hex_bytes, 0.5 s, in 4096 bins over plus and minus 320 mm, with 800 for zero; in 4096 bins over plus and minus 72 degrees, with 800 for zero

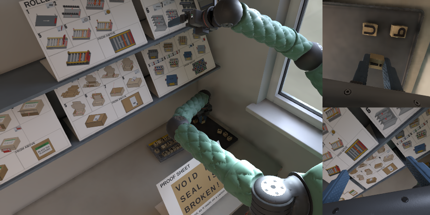R 57 498 981, -61 51 60, 79 46 41, 110. L 208 1388 1390, 0 100 0, 87 0 50, 25. Base. Camera 1442, -3 67 74, 100 5 0

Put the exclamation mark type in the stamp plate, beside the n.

7FE7FC80080080080000074D5EE7297F97FCA27FFF800800800
